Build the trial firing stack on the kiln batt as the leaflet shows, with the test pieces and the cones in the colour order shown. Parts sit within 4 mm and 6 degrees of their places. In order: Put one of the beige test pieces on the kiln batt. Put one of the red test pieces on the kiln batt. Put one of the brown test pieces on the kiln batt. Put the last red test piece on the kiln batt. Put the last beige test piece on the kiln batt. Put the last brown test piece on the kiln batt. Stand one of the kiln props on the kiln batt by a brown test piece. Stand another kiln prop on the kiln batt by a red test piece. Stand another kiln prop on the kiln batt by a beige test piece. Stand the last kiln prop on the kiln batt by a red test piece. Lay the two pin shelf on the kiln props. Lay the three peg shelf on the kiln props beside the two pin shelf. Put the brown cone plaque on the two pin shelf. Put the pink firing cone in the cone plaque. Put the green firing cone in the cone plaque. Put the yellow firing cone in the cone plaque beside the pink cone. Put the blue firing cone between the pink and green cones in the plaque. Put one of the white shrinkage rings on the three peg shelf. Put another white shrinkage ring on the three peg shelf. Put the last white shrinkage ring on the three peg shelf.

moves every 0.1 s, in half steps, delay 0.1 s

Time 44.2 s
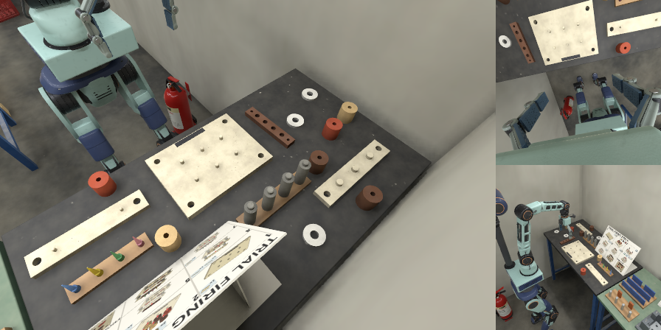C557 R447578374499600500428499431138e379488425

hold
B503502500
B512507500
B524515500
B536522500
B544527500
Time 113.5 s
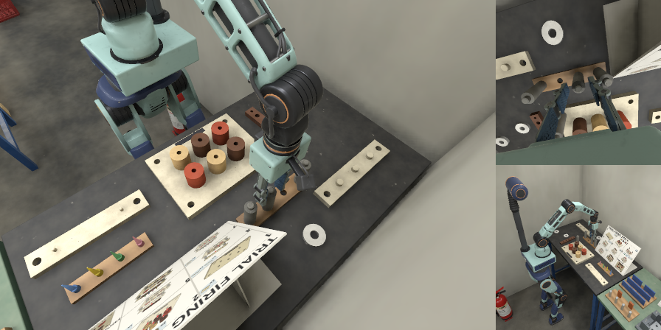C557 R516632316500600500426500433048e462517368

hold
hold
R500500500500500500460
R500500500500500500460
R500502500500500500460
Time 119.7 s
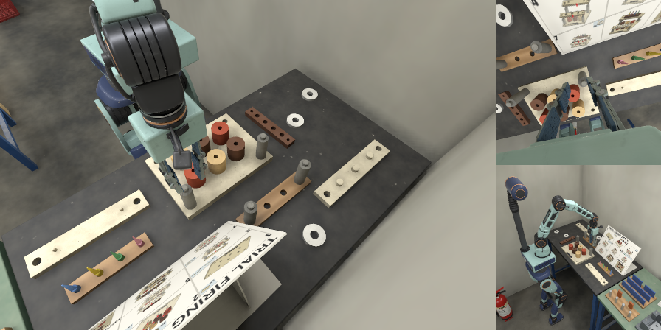C557 R474613315500600499421500439041e437498381

R604514472502518500500
R602528474500516500500
R595532477500514500500
R573532482498510500500
R544528489498506498500
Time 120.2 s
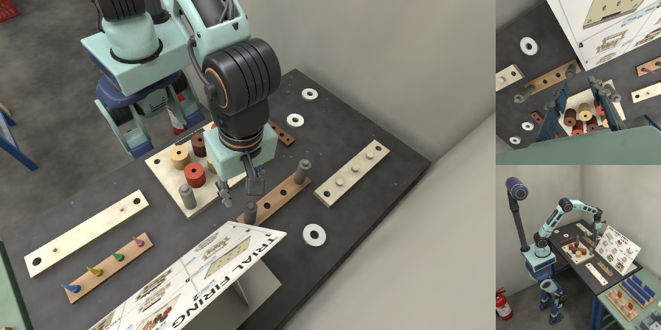C557 R501618308499600501413499451048e452509371

R521516494
R506506497
hold
hold
R500520500
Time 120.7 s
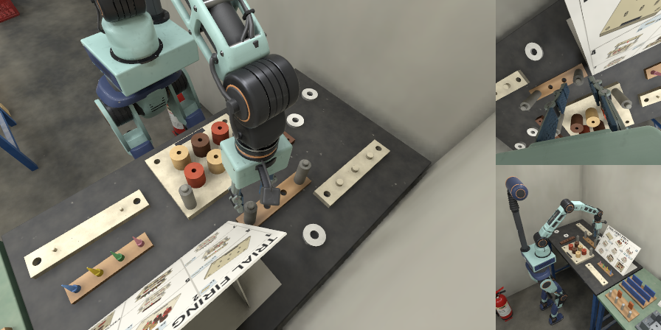C557 R505621307500600500412500453048e456513368

R500542500
R500554500
R498554500
R498542502
R500528500
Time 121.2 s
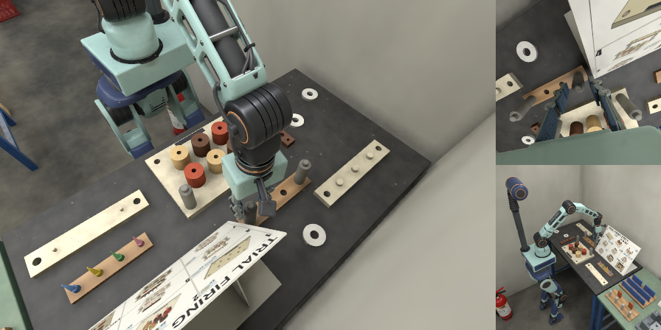C557 R505632307500600500412500453048e458517366

R500512500
R500504500
hold
R500500500500500500460
R500500500500500500460
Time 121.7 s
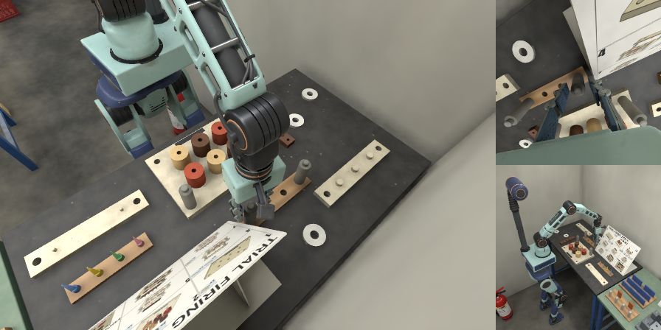C557 R505634307500600500412500453048e459518365

R500500500500500500460
R500500500500500500464
hold
hold
hold
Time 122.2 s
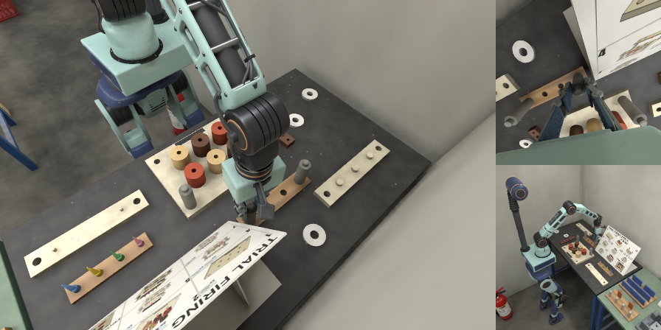C557 R505634307500600500412500453029e459518365

hold
R500482500
R498460502
R489432509
R474416519
R452422531
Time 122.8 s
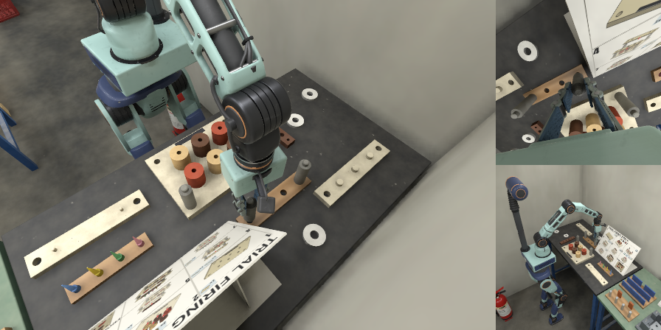C557 R504627307500600500412500453028e457514368

R433440542502502500500
R419458551
R415474556502502502500
R413486556502502502500
R411490558
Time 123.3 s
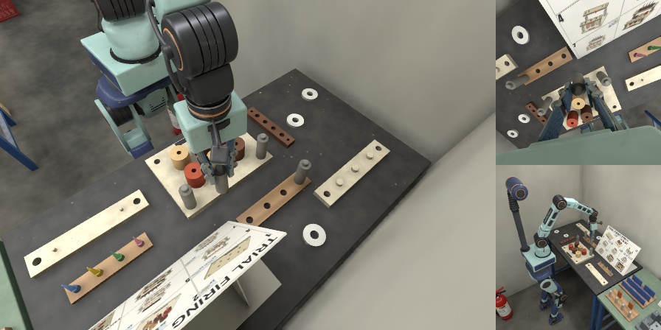C557 R486612319501600500411500454028e443499382

R411492558502502502500
R413494558
R411496558502502502500
R409500558
R413512554502502500500
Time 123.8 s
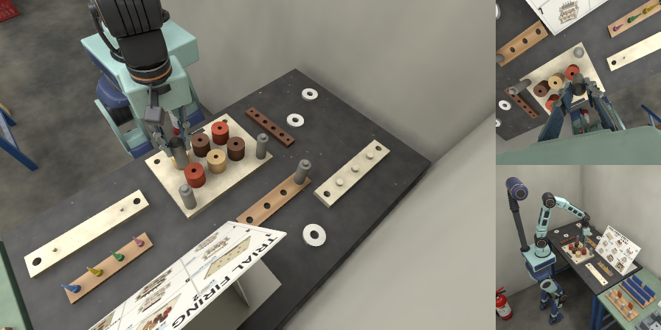C557 R462611335500600500411500455028e431490400

R417528555
R428550546500502502500
R446564534500502502500
R469562521
R487548509
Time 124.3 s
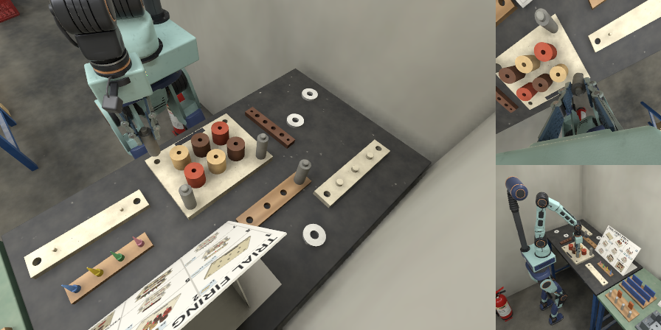C557 R442620347500600500410500457028e426488407

R496524502
hold
hold
hold
hold
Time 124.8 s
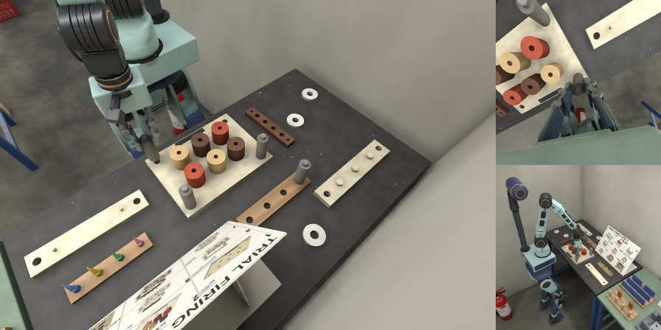C557 R440627349500600500410500457028e427489402

R502504500
R502508502
R500508502
R500508500
R500508500
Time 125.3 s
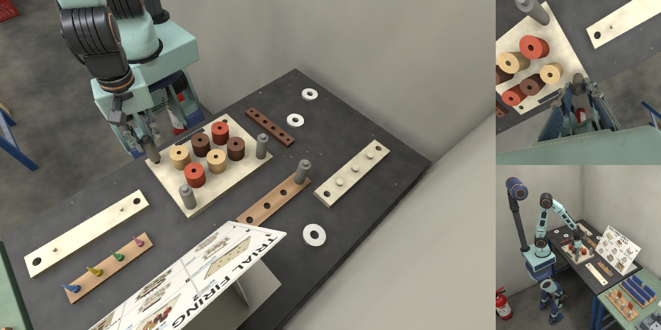C557 R440629349500600500410500457028e427490401

R500508500
R500508500
R500510500
R500508500
R500508500
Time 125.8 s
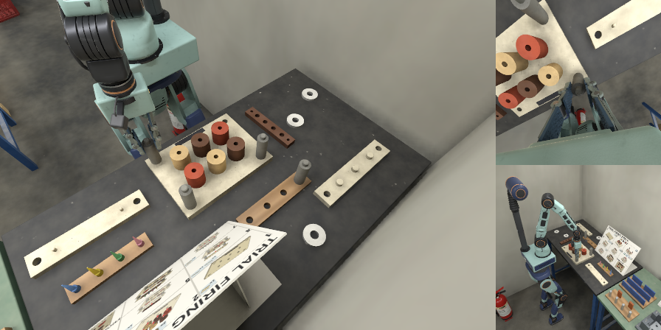C557 R440631349500600500410500457028e428490399

R500508500
R500508500
hold
hold
R500500500
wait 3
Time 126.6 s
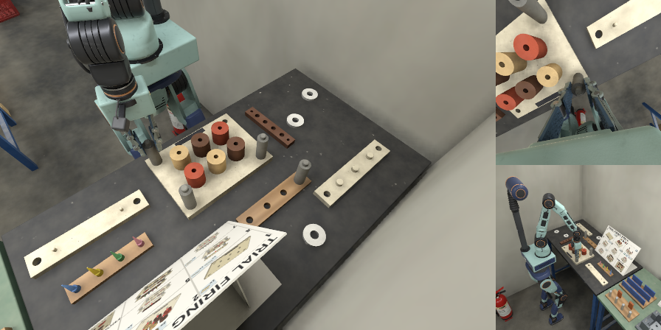C557 R440633349500600500410500457028e429491397

R500500500500500500515
R500500500500500500512
hold
hold
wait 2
R500478500
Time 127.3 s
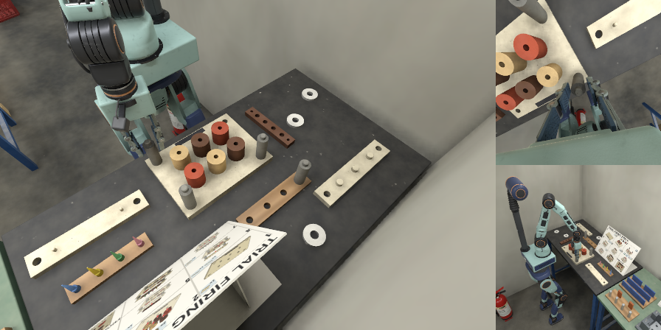C557 R440633349500600500410500457041e429491397

R502454500
R508424501
R520410498
R551418492500496500500
R584444490502494500507
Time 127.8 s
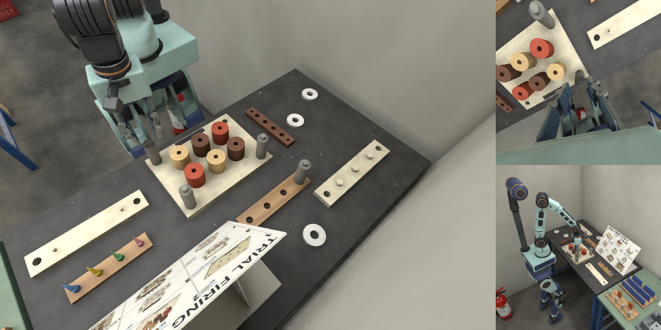C557 R442618349500600499410500457041e425488410

R606468486502494500500
R613488485502492500500
R615500485500492498500
R615504485500492498500
R613506485500492498500
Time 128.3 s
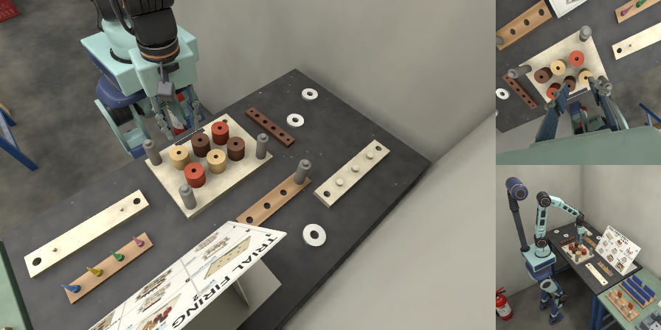C557 R468610345499600500413499451048e431489405

R613506485500492498500
R613508485500492498500
R611508485500492498500
R611506485498492498500
R613506485498492498500
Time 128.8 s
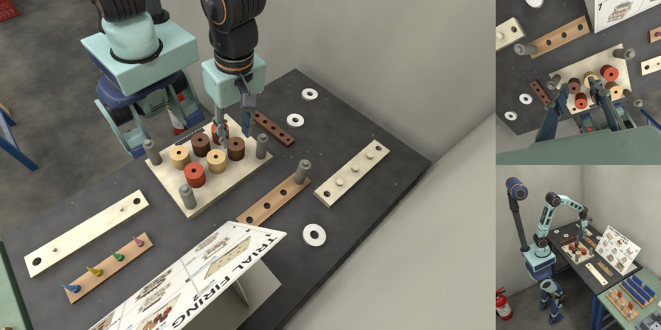C557 R498611341499600501417499445048e445495392

R610508487498492498500
R611512485500492498500
R607520484500492498500
R600526486498494498500
R574532491
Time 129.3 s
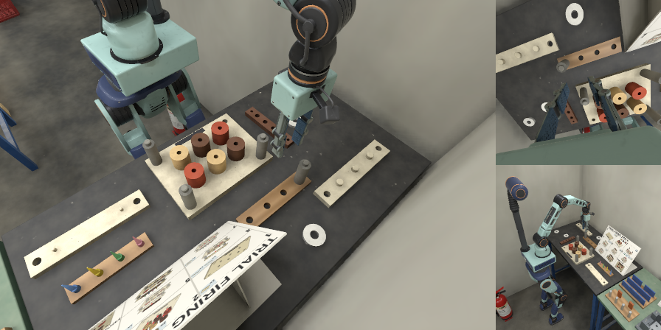C557 R528614337499600501421500439048e463508381

R541534495498498498500
R515520496
R504506498
R500500500
hold
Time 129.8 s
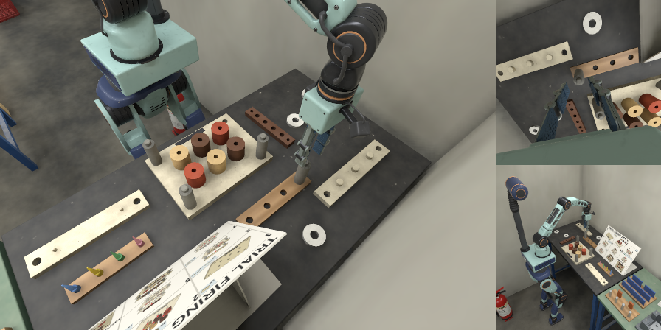C557 R539620336500600500422500437048e471516378

R498504498
R498520498
R498540498
R500552498
R500554500
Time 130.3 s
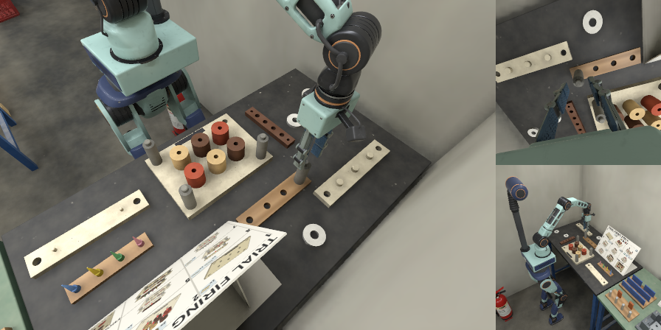C557 R539625336500600500422500437048e472517377

R500542502
R500528500
R500512500
hold
R500500500
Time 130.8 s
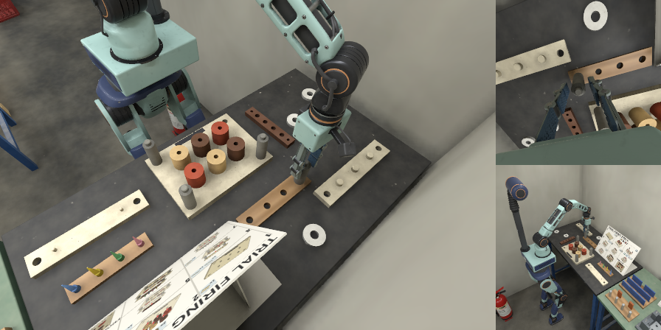C557 R539634336500600500422500437048e475521375

R500500500500500500460
R500500500500500500460
R500500500500500500460
R500500500500500500466
hold
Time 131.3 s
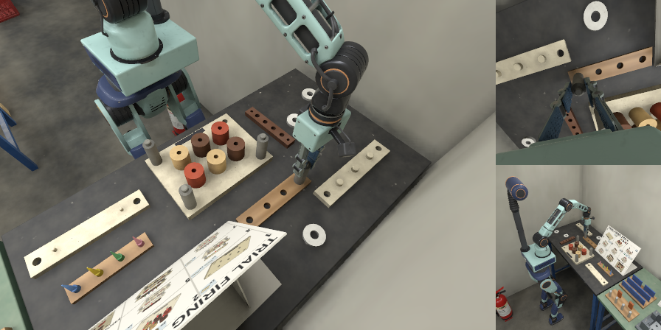C557 R539634336500600500422500437029e475521375

hold
hold
hold
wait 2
R500482500
R500458500
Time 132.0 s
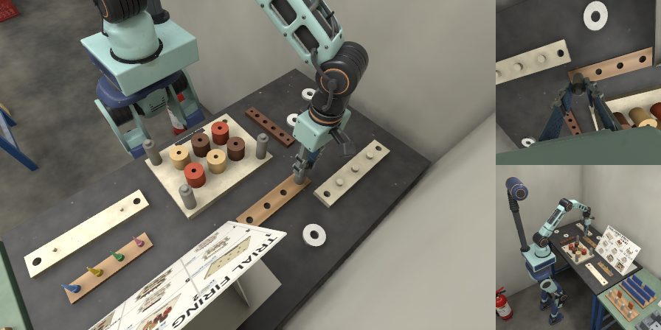C557 R539634336500600500422500437029e475521375

R498428504
R491406509
R480400520
R468406532
R452424549
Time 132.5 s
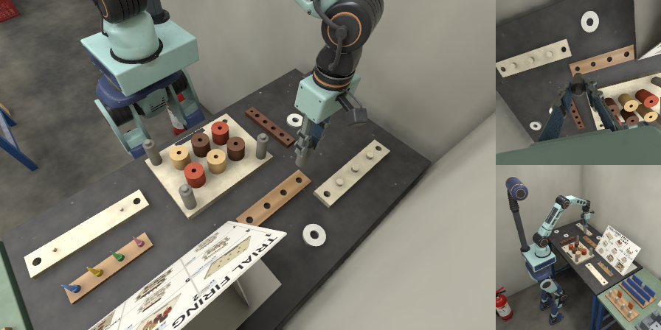C557 R536613339500600500422500437029e468512380

R441442559
R431462568502498502500
R427478574
R425492576
R425498574
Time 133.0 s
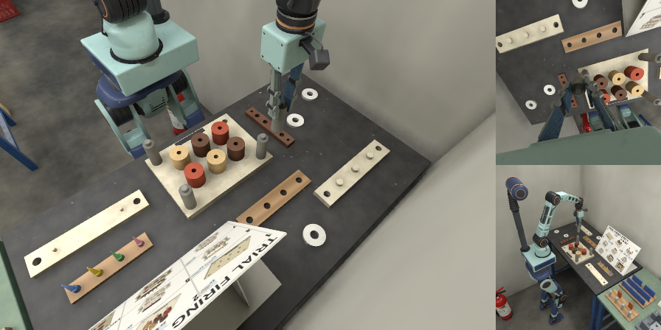C557 R518602356500600499423500437029e452496395

R427500574502498500500
R425502576
R425510574
R429522572
R436542565
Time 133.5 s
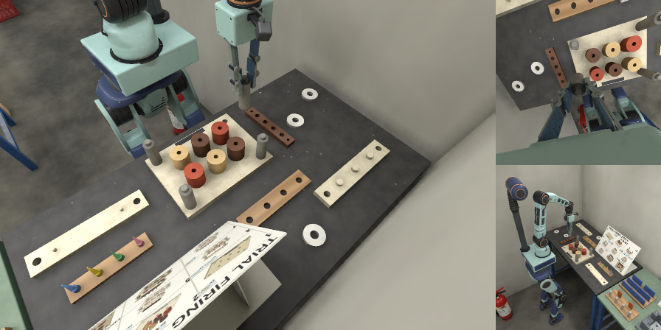C557 R498603376501600499423500436029e434488412

R443560558502498502500
R457578543
R475586527
R486574514
R495548505
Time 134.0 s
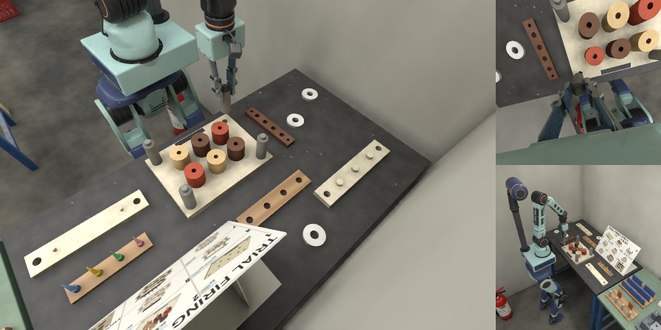C557 R486623387500600500424500435029e432488415

R498524502
hold
hold
hold
R498502498
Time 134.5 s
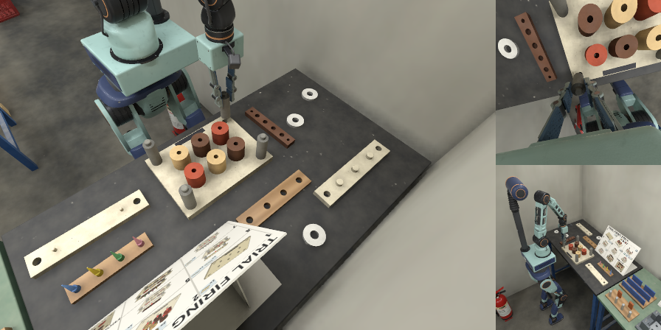C557 R486627388500600500424500435029e437489411

R496504496
R495506493
R495508495
R498510498
R500508500
